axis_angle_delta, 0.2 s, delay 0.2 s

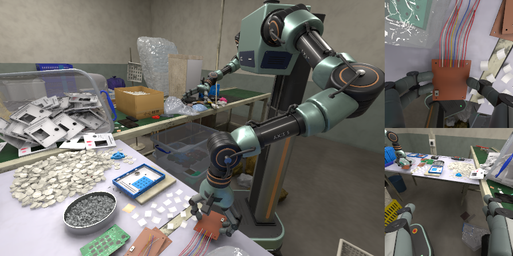R 348 -190 951, 51 72 -46, 84 -54 9, 126, tips 0 -75 146, 12 74 147, -12 74 147. L 321 545 763, 2 -1 -100, 85 -52 2, 56, tips 0 40 136, 12 -34 132, -12 -34 132. Camera 407 915 1194, -5 -93 -37, -100 3 5

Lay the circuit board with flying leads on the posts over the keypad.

right position: 0.0 0.0 0.0
left position: 0.3 -0.3 1.6; rotation: 0.63 -0.26 -0.73 0.3; gripper: 4.1; thumb: 0.0 -1.4 -0.4; index: 0.0 0.8 -0.2; middle: 0.0 0.8 -0.2
